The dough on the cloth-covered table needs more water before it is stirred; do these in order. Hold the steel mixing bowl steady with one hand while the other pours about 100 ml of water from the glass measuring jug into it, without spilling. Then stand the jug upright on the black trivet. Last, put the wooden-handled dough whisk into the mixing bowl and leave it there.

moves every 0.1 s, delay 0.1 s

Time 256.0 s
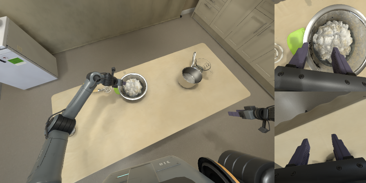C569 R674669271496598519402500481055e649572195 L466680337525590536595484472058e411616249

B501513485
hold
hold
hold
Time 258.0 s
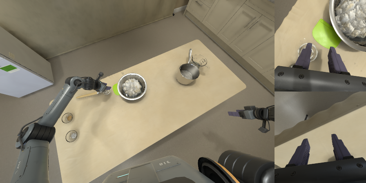C569 R674668271496598519402500481055e649572196 L434683330528590533575501434042e392609238

L457505490504517505500
L457505489503516505500
L457506489503516506500
L457505491504517506500
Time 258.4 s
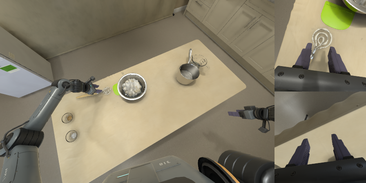C569 R674668271496598519402500481055e649572196 L415686325529591530556510418042e385604233

L457505490503517505500
L461504490503515505500
L467504492503513504500e494487501
L477503494502509503500e494484504
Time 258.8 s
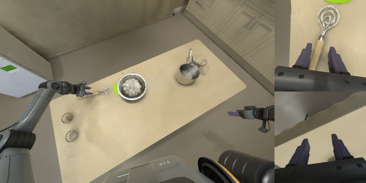C569 R674669271496598519402500481055e649572195 L397688321529592528533518407042e381600232

L486501498501505502500e496485504
L493501499
hold
L500501499500500500500
